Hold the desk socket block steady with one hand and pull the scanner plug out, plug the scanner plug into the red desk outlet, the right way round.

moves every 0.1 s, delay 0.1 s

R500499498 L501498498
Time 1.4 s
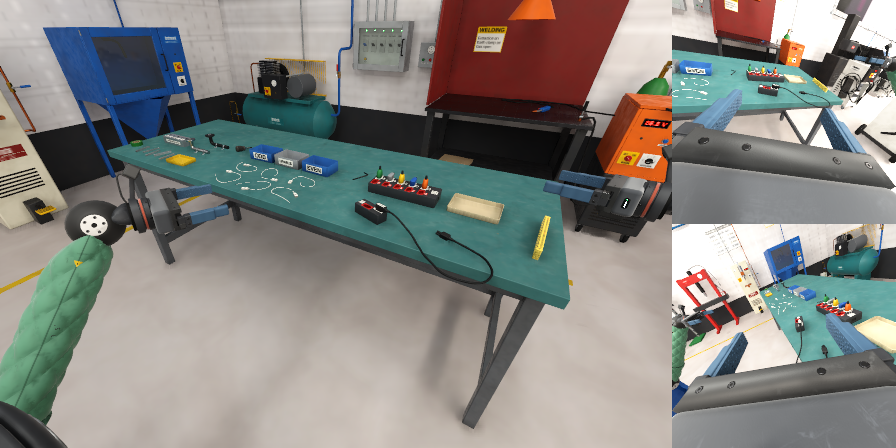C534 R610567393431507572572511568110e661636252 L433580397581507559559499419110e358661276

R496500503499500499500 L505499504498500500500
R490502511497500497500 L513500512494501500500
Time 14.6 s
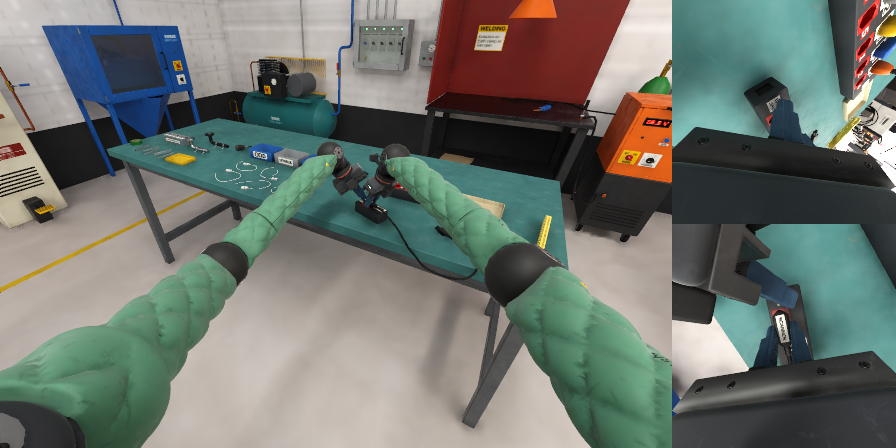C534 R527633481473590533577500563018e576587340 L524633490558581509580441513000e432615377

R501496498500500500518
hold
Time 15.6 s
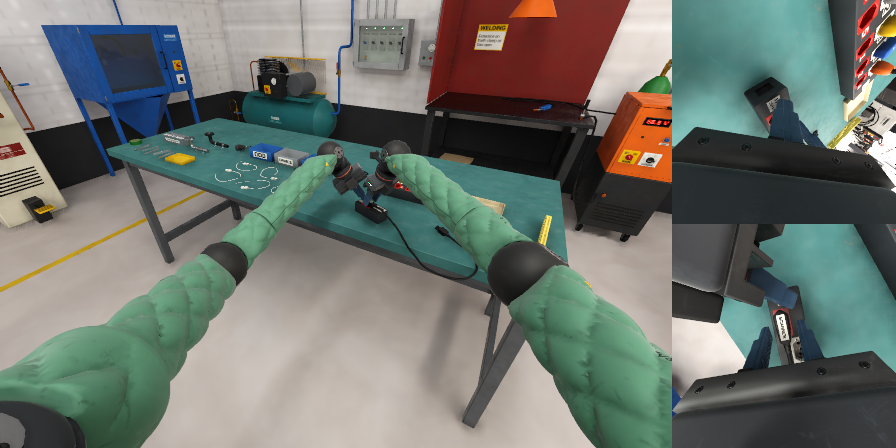C534 R527629480473591533578500563036e579585339 L524633490558581509580442513000e431615376

R503465493 L499482500
R504466492500500500524 L498473500
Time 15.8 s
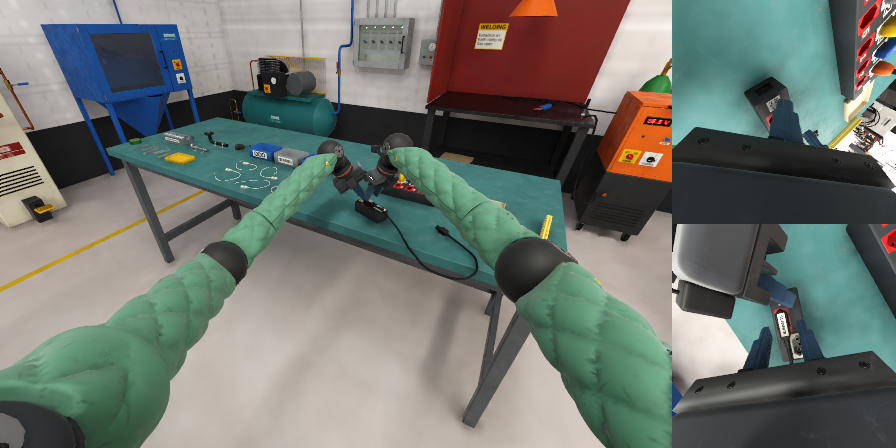C534 R528624479473591533577500563036e580583339 L524632489557582509580442513000e431614376

R505466492 L495469498e510486507
R505466492 L493466497500500500540e508487506
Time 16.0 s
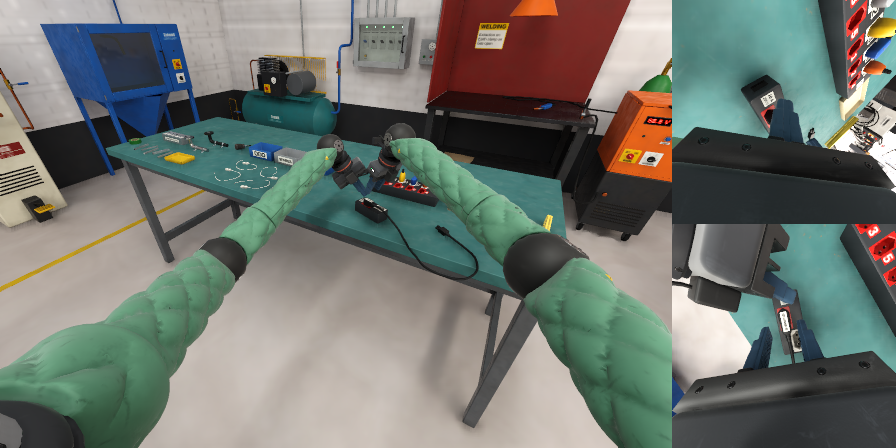C534 R528617478473591533578500563036e583581339 L524627490557582509581442513000e431612377

R505467492 L490466497500500500540
R506471491 L486467496500500500540
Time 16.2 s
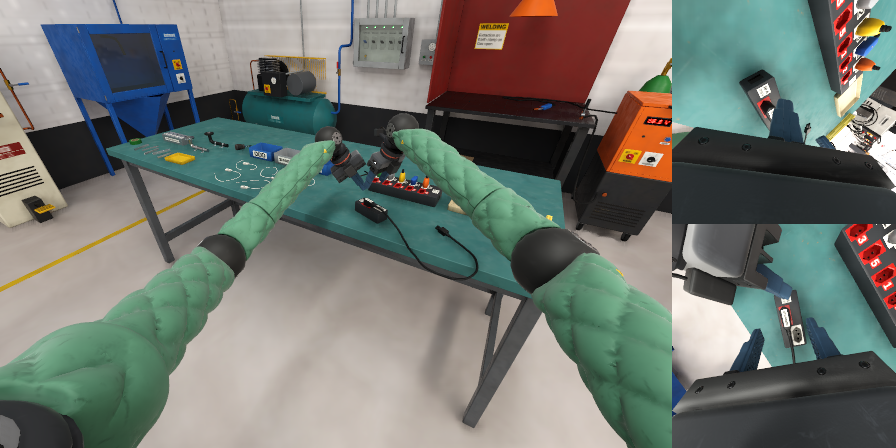C534 R530608476474591533578500563060e587577339 L521619489557582509581442513002e429609378

R505475493 L484469495500500500532
R503481494 L484470494
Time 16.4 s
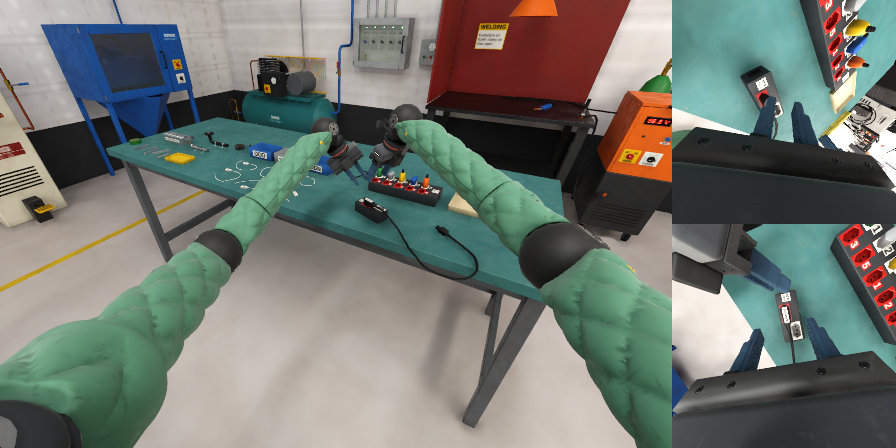C534 R531603475474591533578500563060e588576339 L519614489557582509581442513034e428608378

R502489496 L486475495
L491482496
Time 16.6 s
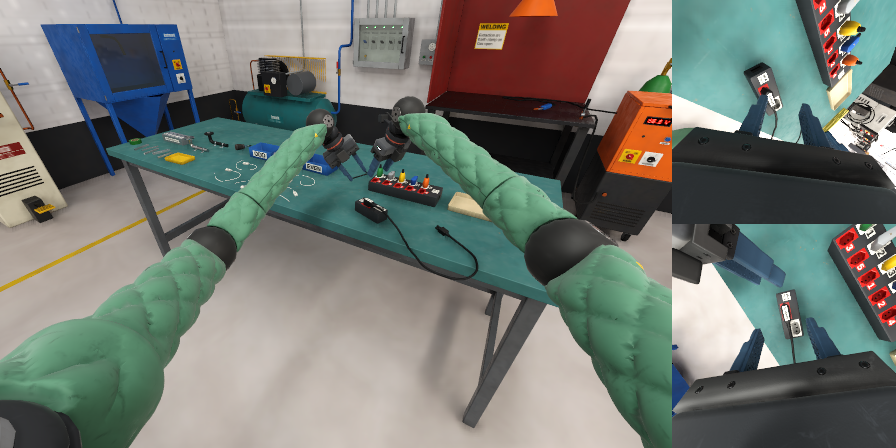C534 R531599474473591533578500563060e589574338 L515607488557582510581442513045e425606379

L496490498
R501499498
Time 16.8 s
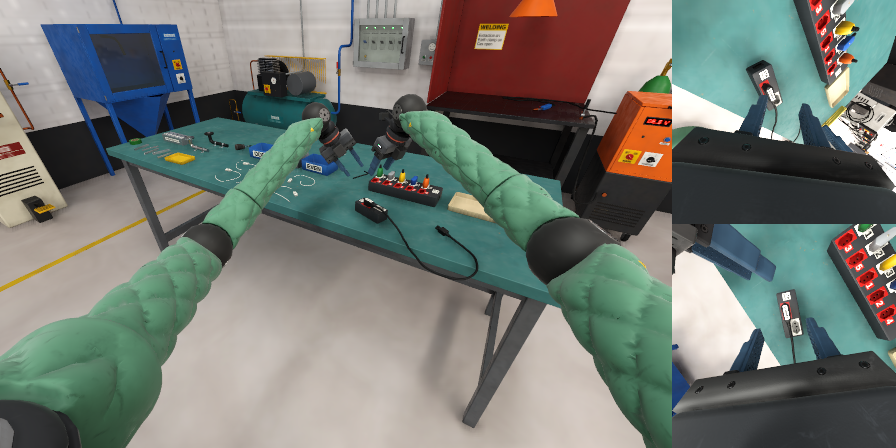C534 R531599474473591533577500563060e590574339 L513603488557582510581442513045e423604379

L500499498
hold
